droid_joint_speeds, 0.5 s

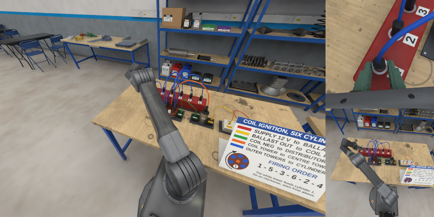R joints -49 70 33 -35 91 113, 650 405 117, 30 -53 -79, -86 -50 1, 27. Torso joints 453. Base. Head 22 44. Camera -92 33 658, 67 26 -70, 37 -93 0

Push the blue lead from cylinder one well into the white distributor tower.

[-0.03, -0.27, 0.26, 0.22, -0.23, -0.33, 0.75, 0.000, 0.000, 0.000, 0.000, 0.00, 0.00]
